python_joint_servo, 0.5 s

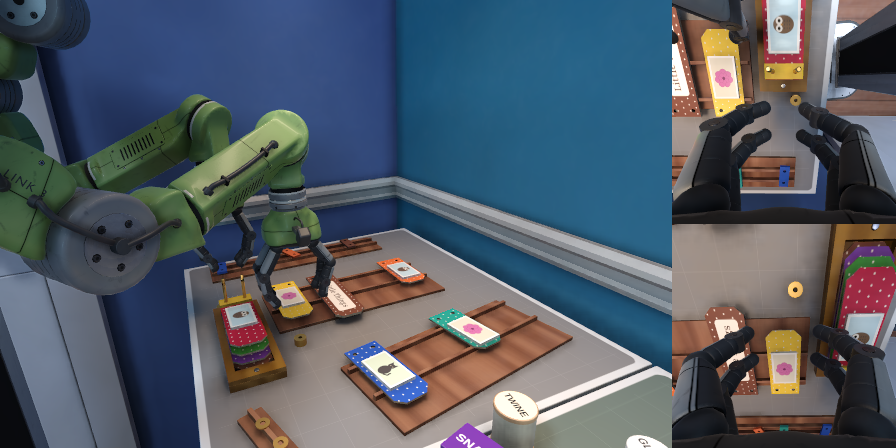R joints -30 -31 62 75 129 136 -15, 371 -29 64, 0 -1 -100, -99 10 0, 65, tips 18 -41 147, 18 40 147, -18 40 146, -18 -40 147. L joints -17 -48 52 110 129 148 133, 285 98 96, -2 -14 -99, -99 12 0, 30, tips 18 23 146, 18 -23 146, -18 -23 146, -18 23 146. Torso joints 745. Base. Camera 154 -626 386, 43 85 -31, 88 -46 -5
right.servo_j([-0.531, -0.535, 1.090, 1.306, 2.245, 2.373, -0.260])
right.gripper.move(0.065)
right.move_thumb(0.018, -0.041, 0.147)
right.move_index(0.018, 0.040, 0.147)
right.move_middle(-0.018, 0.040, 0.146)
right.move_ring(-0.018, -0.040, 0.147)
left.servo_j([-0.297, -0.830, 0.907, 1.919, 2.249, 2.576, 2.329])
left.gripper.move(0.030)
left.move_thumb(0.018, 0.023, 0.146)
left.move_index(0.018, -0.023, 0.146)
left.move_middle(-0.018, -0.023, 0.146)
left.move_ring(-0.018, 0.023, 0.146)
torso.move(0.745)
base.move(0.000, 0.000, 0.000)

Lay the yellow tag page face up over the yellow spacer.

right.servo_j([-0.655, -0.358, 0.995, 1.208, 2.273, 2.337, -0.111])
right.move_index(0.018, 0.041, 0.147)
right.move_ring(-0.018, -0.039, 0.147)
left.servo_j([-0.135, -0.907, 0.939, 1.846, 2.032, 2.381, 2.162])
left.gripper.move(0.028)
left.move_thumb(0.018, 0.022, 0.147)
left.move_index(0.018, -0.022, 0.147)
left.move_middle(-0.018, -0.022, 0.147)
left.move_ring(-0.018, 0.023, 0.147)
